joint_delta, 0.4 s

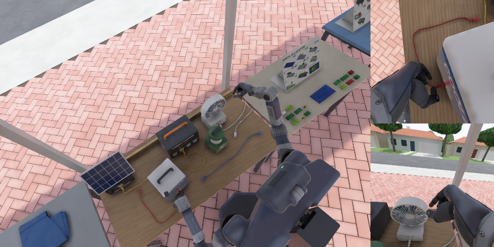R joints 49 66 -20 92 47 -90 34, 580 -366 369, 43 40 -80, 87 -43 25, 0, tips 15 35 125, 16 58 125, 6 43 74, -10 40 66, -22 39 60. L joints 80 39 -77 114 37 -102 123, 429 293 65, 41 -54 -74, 9 -78 62, 11, tips 17 -29 106, 17 -66 108, 6 -44 74, -10 -40 66, -21 -39 59. Torso joints 551. Base. Camera 122 294 1426, 43 -25 -87, -67 -74 -13

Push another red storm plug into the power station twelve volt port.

R500500500500500500500501t500500500i500500500m500500500r500500500l500500500 L510503506510509489493501t500501500i500500500m500500500r500500499l499500500 B500500500
